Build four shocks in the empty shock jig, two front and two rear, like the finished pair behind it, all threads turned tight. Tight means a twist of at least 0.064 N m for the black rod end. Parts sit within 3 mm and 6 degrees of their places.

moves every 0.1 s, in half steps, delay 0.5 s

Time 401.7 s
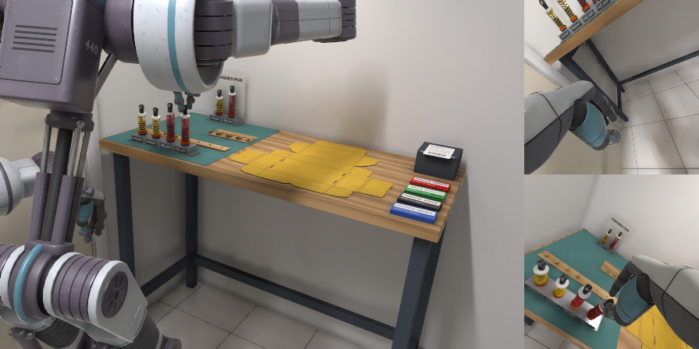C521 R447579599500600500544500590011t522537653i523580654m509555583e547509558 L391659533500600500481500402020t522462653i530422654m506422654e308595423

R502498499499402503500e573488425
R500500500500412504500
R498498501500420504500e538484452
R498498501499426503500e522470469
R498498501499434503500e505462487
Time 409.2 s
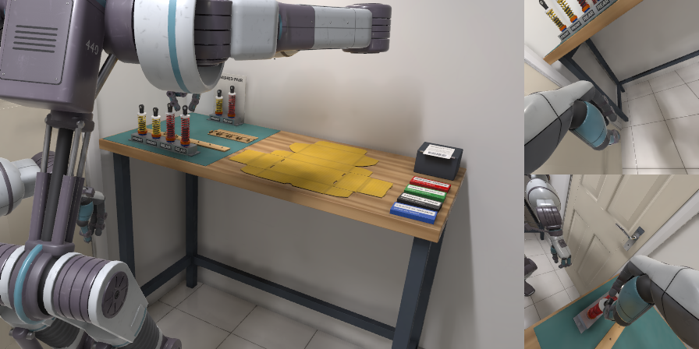C521 R446579599500600501400500495011t522536653i523580655m509554593e564514542 L391659533500600500481500402020t522462653i530422654m506422654e308595423

R500498500498412496500t499502501i500497501e426488552
R500500500498450494500t500503501i501494500
R500500500500502496500t500504500i501495500
R502502499501558497500t500505500i501495500e541504472
R504500498499596498500t500505500e574502448
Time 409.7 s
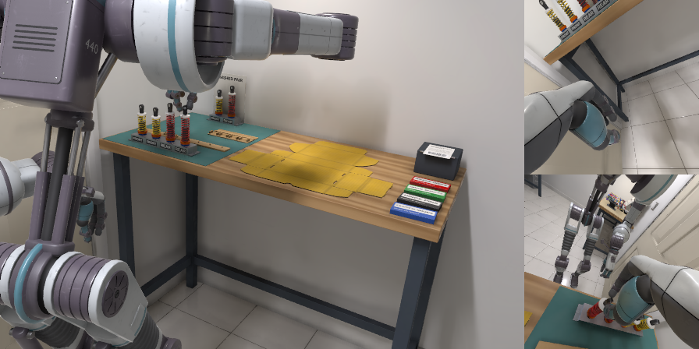C521 R446580599498600501442500419008t522538652i523578654m509554593e547520558 L391659533500600500481500402020t522462653i530422654m506422654e308595423

R504500500500612500500t500501500
R501500502501614502500t501508498i501491497m500500498e591494426
R500500500501610502500t502514495i502484494m500499496
R500500500501604502500t502513496i502486495e572474429
R500498500503590503500i502488496m500500496
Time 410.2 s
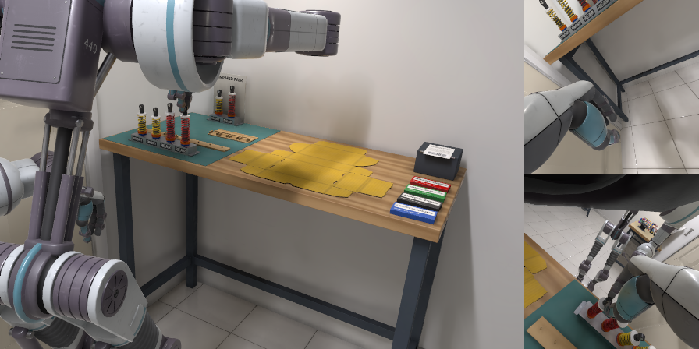C521 R445580599500600501461501408001t521542653i524573655m509554593e541519562 L391659533500600500481500402020t522462653i530422654m506422654e308594423

R502498499503578503500i502488496m500500496
R502498499503572503500t501512496m500500496e533464460
R502498499503570503500m500500496
R500498500503568501500t501511496m500500496e519484477
R500500500501566502500t501510497i502489496m500500496
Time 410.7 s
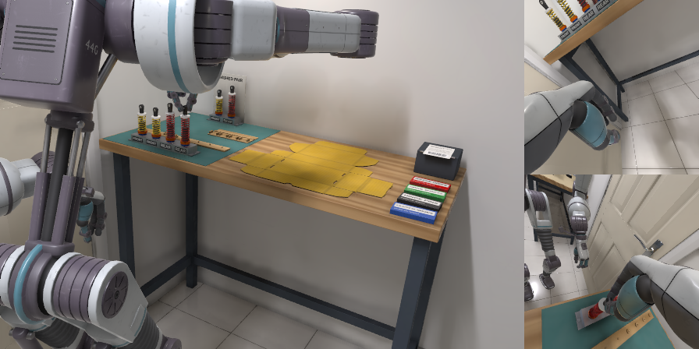C521 R446580599502600499402502481000t522545653i524569655m509554590e561516546 L391659533500600500481500402020t522462653i530422654m506422654e308595423

R500500500501566502500m500500496
R502498499502570499500m500501497
R500498500502572499500
R498498501504574500500e478514526
R501498502504584498500
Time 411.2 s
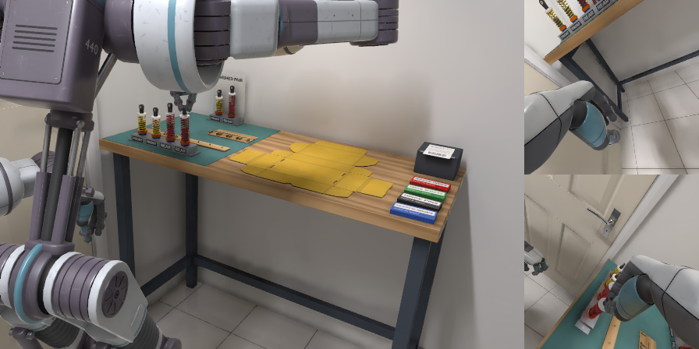C521 R446580600501600500411501546000t522545653i524569655m509554584e569508537 L391659533500600500481500402020t522462653i530422654m506422654e308595423

R501498502502592499500e446512559
R500498500502602499500
R500498500501606497500t500510497i501490497m500501499e412512586
R497500499503582497500t500504499i501496499
R498496501502548495500t500499500i501500500m500499500
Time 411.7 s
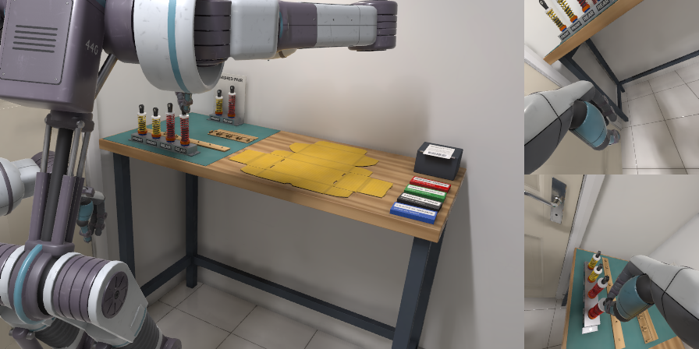C521 R447580599500600499455501589000t522545653i525569655m509555580e567511539 L391659533500600500481500402020t522462653i530422654m506422654e308595423

R500496500501520497500i500501500m500499501
R502498499501506497500
Rt501500500i499501500
Rt501498500i500502500
Rt500494500i499507499m500500502
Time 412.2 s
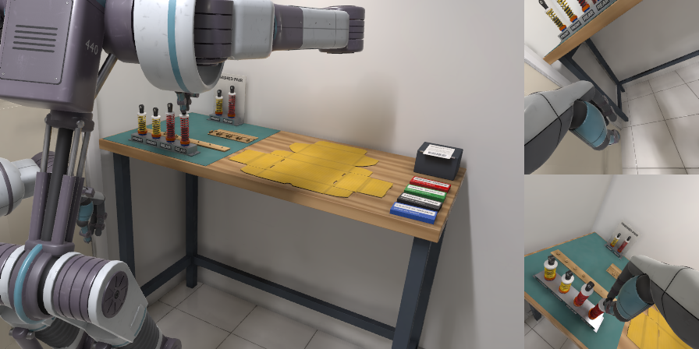C521 R447580600499600500536501593000t522545653i524569655m509556579e551516555 L391659533500600500481500402020t522462653i530422654m506422654e308595423

Rt500491500i499509499m500497505
Rt500494500i499507500m500499508
Rt500498500m500500506
R500500500500498500500m500500504
R498500501498466501500m500500503e531488474
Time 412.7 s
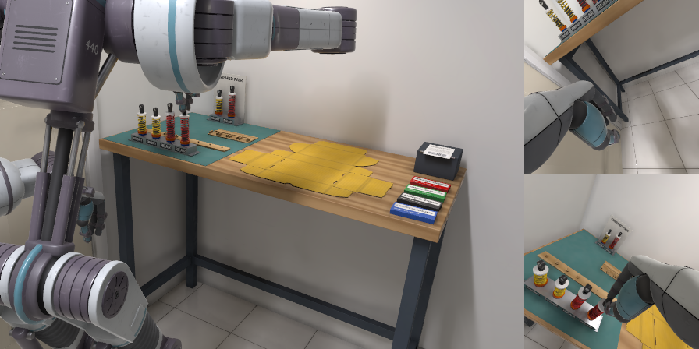C521 R447580599500600500544500590000t522542653i524572655m509555580e548516557 L391659533500600500481500402020t522462653i530422654m506422654e308595423

R498502501498426501500m500500503
R502498499500404500500m500500503e584480424
R503500497501398502500m500500503
R500498500499404503500m500501502e569484426
R499498503499412503500
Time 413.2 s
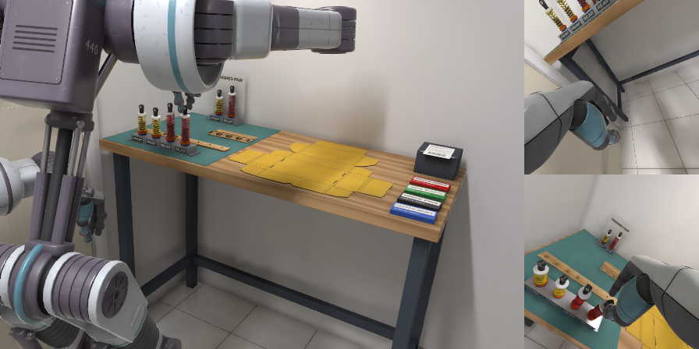C521 R447580600501600500544499590011t522536653i523580655m509554588e548516557 L391659533500600500481500402020t522462653i530422654m506422654e308595423

R497498503500420504500m499501501
R498504501497428503500e519468477
R500500500499434503500
R501496502499436503500
R500498500499436503500
